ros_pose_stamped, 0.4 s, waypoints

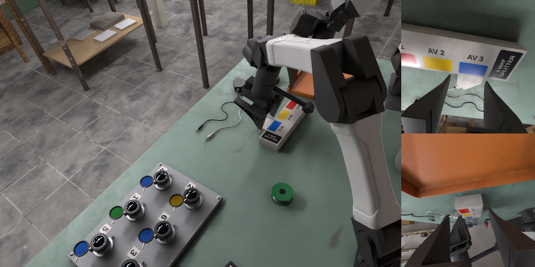R 328 -136 53, 13 69 -71, -99 15 -4, 75. L 393 8 37, 24 -6 -97, 22 98 -1, 66. Camera 188 621 658, 42 -56 -71, -87 -48 -14
right_pose: {position: {x: 0.3281, y: -0.1365, z: 0.0527}, orientation: {x: -0.610, y: 0.696, z: 0.234, w: 0.298}}
right_gripper: {position: 0.0750}
left_pose: {position: {x: 0.3933, y: 0.0084, z: 0.0372}, orientation: {x: 0.108, y: 0.986, z: -0.016, w: 0.123}}
left_gripper: {position: 0.0660}

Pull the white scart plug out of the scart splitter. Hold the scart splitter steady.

right_pose: {position: {x: 0.3333, y: -0.1109, z: 0.0220}, orientation: {x: -0.600, y: 0.707, z: 0.234, w: 0.292}}
left_pose: {position: {x: 0.3970, y: 0.0123, z: 0.0178}, orientation: {x: 0.088, y: 0.988, z: -0.012, w: 0.127}}
